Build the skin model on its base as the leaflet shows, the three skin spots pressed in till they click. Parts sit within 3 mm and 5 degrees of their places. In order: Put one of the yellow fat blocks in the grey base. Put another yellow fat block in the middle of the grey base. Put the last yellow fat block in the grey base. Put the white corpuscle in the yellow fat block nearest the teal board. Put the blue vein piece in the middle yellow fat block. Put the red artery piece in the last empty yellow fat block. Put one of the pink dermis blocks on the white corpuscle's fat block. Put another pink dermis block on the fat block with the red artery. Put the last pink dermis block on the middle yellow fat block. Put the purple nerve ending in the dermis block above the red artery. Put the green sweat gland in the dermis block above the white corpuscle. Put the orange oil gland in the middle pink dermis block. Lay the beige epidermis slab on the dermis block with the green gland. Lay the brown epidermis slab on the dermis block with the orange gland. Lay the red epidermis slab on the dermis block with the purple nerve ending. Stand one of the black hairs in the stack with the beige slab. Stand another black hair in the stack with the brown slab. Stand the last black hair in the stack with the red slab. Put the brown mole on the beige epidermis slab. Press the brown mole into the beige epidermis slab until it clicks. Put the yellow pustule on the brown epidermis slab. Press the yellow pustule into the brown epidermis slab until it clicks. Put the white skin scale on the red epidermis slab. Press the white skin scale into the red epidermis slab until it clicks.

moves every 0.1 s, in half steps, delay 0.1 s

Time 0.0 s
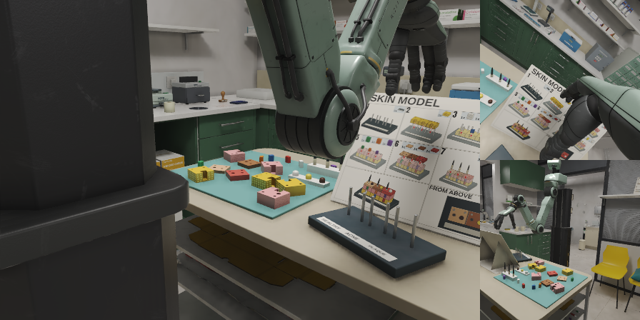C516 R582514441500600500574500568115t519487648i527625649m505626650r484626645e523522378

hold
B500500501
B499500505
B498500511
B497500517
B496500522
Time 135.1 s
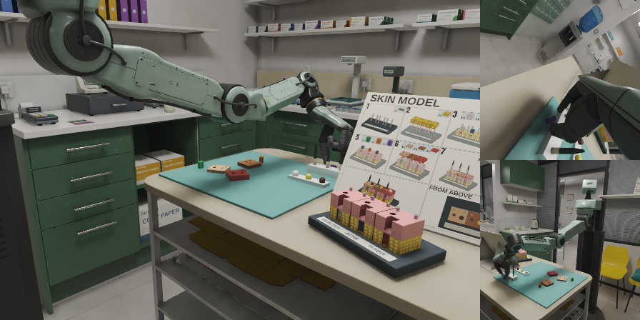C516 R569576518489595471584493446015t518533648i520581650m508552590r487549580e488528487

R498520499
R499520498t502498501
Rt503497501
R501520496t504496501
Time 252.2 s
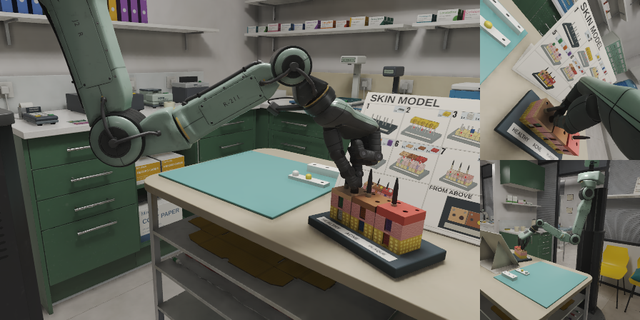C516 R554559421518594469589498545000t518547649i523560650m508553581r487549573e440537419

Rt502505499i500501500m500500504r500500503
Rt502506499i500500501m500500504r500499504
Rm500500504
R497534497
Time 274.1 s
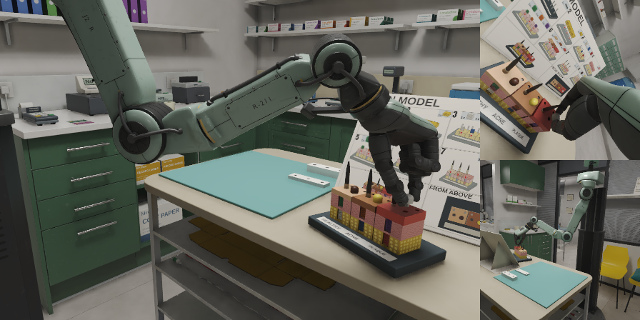C516 R567556393520594472588496548005t520539648i521572650m508554576r487551567e454533410

hold
hold
R501504502
R501508502498502501500
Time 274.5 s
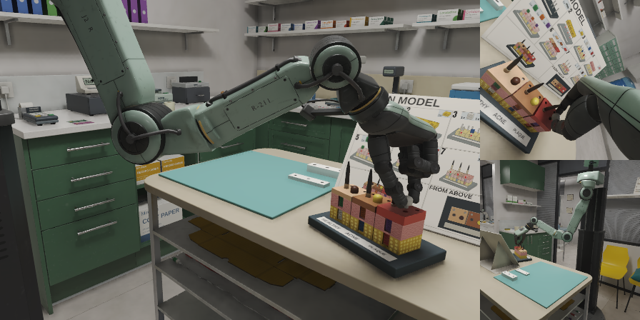C516 R567557393520594472587496548005t520539648i521572650m508554576r487551567e454533410

R501510502
R500508500
R500506500
R500506500
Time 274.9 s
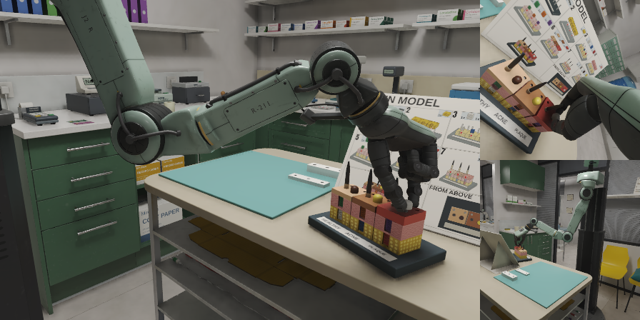C516 R567559393519594471588496547005t520539648i521572650m508554576r487551567e453534410

hold
hold
hold
Rt501505499i501495499
Rt501500500i500499500
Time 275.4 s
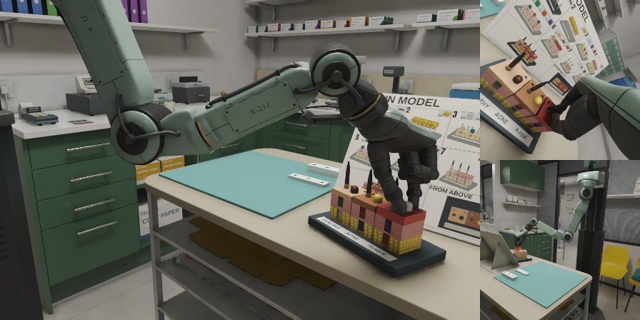C516 R567559394519594471588496548005t520539648i521572650m508554576r487551567e453534410

Rt500499500i500501500
Rt500499500
Rt500499500i500501500
Rt500498500
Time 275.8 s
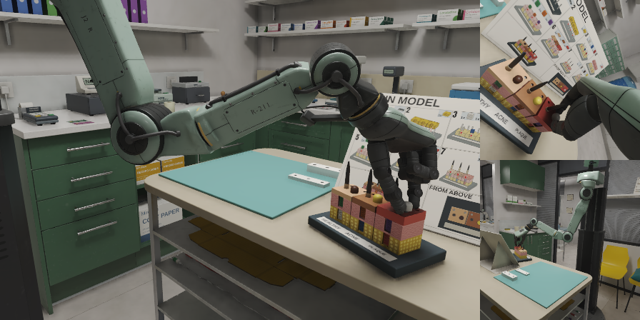C516 R567559394519594471588496548007t520538648i521574650m508554576r487551567e453534410

Rt500496500i499503500
Rt500496500
Rm500500501r500500501
Rt500499500i500502499m500500502r500498506
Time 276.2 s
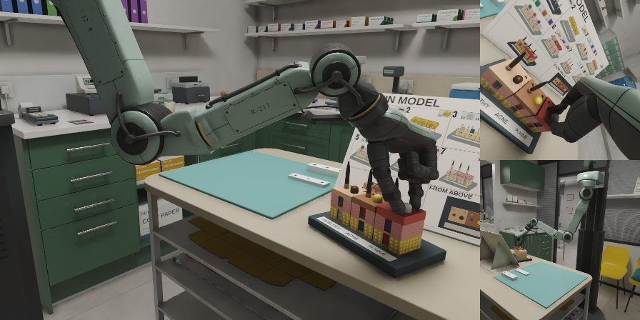C516 R567559394519594471588496548012t519534648i521577650m508554576r487551567e453534410

R500496500t500501500m500498508
R500488500i500501500m500499505r500499506
R500484500499500502500m500499509r500499507
R501484502498502507500r500499506
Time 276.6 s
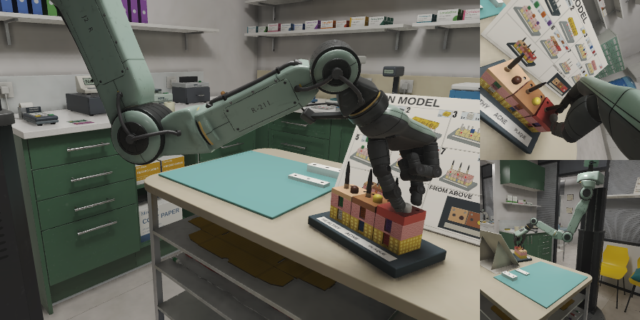C516 R567557393519594471588497547012t520535648i521578650m508552583r487549575e454533410

R501486504498502507500t500500501m500500506
Rr500500502
Rm500500502
hold
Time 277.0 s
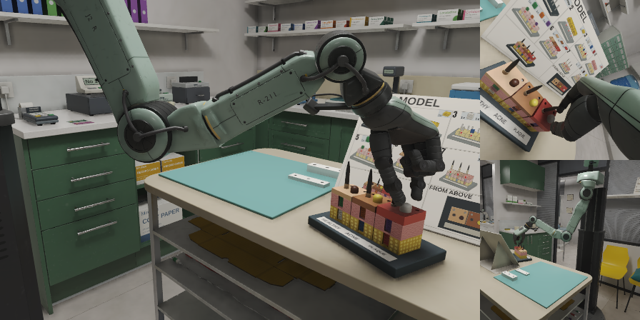C516 R567555394516594470588500547012t519534649i521578650m508552588r487549579e456533410

hold
Rt500505500i500496500
Rt500507500i500494500
hold
Rt500506500i501494500
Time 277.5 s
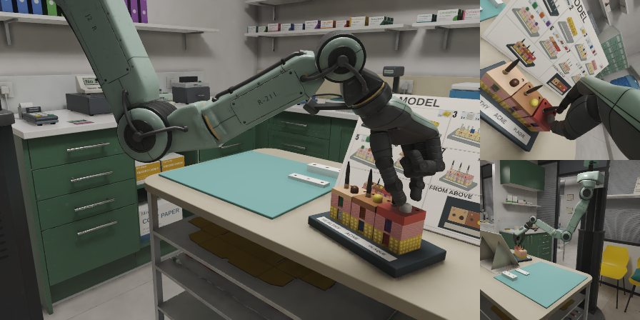C516 R567555394516594470588500547005t520539649i521574650m508552589r487549580e456533410

Rt500506500i501494500
Rt500506500i501494500
Rt500506500i501494500m500500501
Rt500505500i501494500
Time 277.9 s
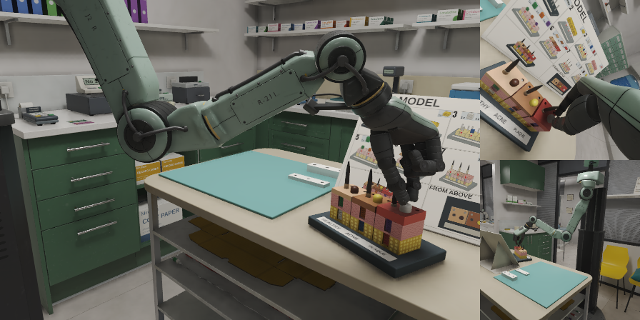C516 R567555394516594470588500547000t520545649i522568651m508552589r487549580e456533410

R499502498t500510497i501491497m500500499r500500499
R499508498t502522491i504478491m500500496r500500497
R500516500r500500496
R500522500t503527489i505473489m500500496
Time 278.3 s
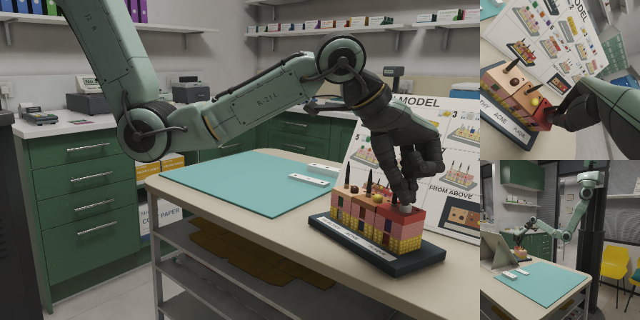C516 R567556394516594470588500547000t519550648i522563650m508552587r487549578e456533410

R498528501t506537481i508463480m500500496r500500497
R498536501t505533484i506467483m500500496r500500497
R498538499t505529488i506472487m500500496r500500497
Rt504524490i504478490m500500496r500501497
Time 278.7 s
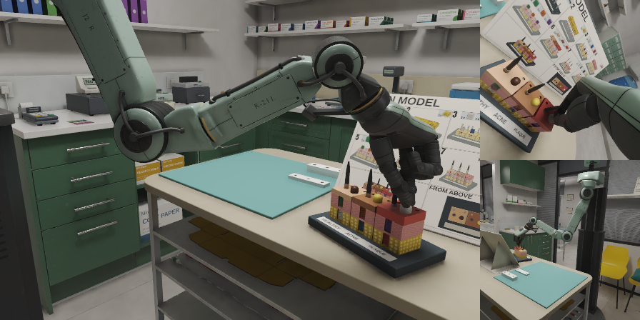C516 R567557394518594470588499547000t518550648i522562650m508552582r487549574e455533411

R499538498t504520492i503482492m500501497r500501497
Rt504521492i504480492m500501499
Rt504522491i504480491r500501500
Rt504523491i504478491m500500501
Rt504524490i504477490
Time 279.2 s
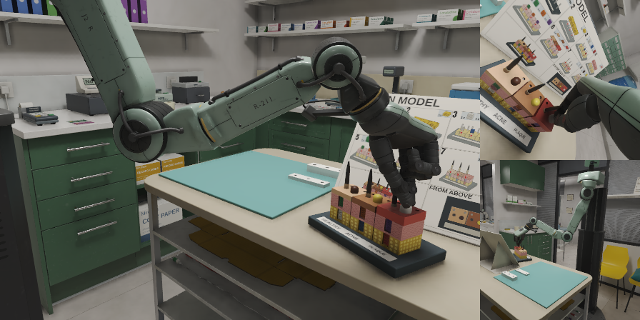C516 R568557394518594470588498547000t517550648i522562650m508553580r487550571e455533411

R498530499t504519493i503482493m500500501
R498518499t503498499i500502499m500499504r500499503
R499506498t502474501i498525501m500500507r500499506
R499492498t502469501i497534501m500500507r500499507
R499474498t501468500i497535499m500500506r500499506
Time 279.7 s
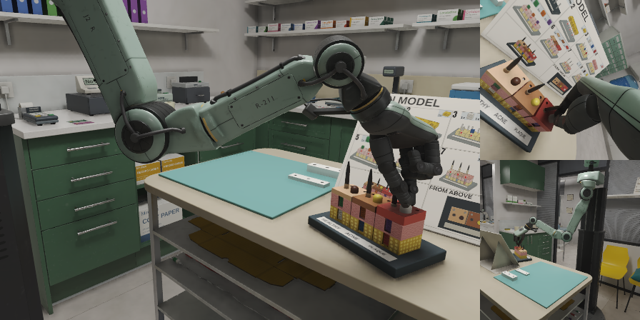C516 R567557394516594470588500547005t519539649i521573651m508553585r487549576e456533410

R498462501t500484499i499517498m500500503r500499503
R494452502t500494499i500503499
R490434501
R485422500
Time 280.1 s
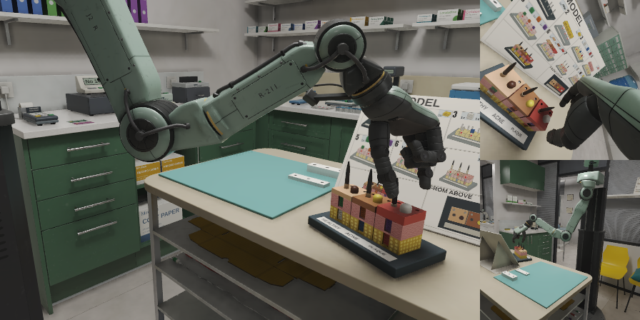C516 R566548394516594470588500547040t519516648i520597650m508553589r487548580e459531409

R478418502
R469424502
R466436503
R469466502
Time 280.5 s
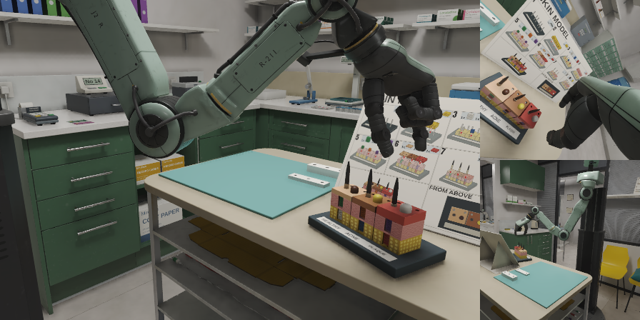C516 R561530394516594470588500547039t519516648i520596650m508553589r487548580e463530408

R482502501
R492518500
hold
hold
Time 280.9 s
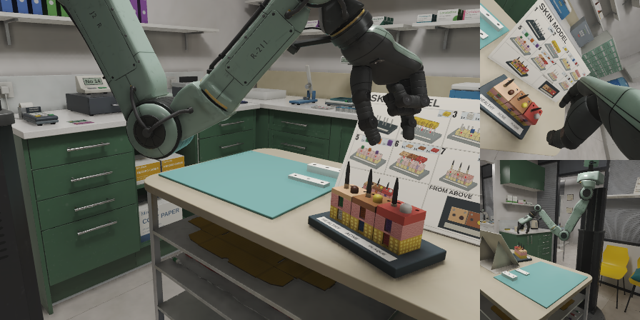C516 R557530394516594470588500547039t519516648i520596650m508553589r487548580e461531409

hold
hold
hold
hold
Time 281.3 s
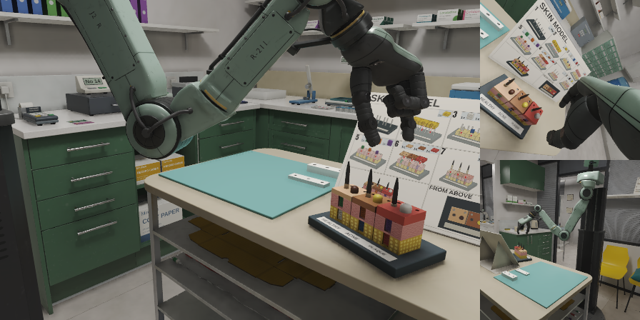C516 R557530394516594470588500547039t519516648i520596650m508553589r487548580e461530408

hold
hold
hold
hold
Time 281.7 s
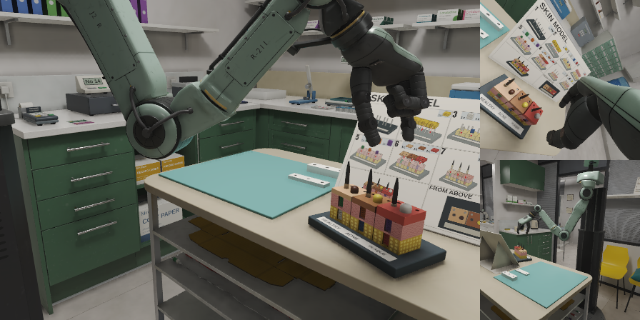C516 R557530394516594470588500547039t519516648i520596650m508553589r487548580e461530408

done
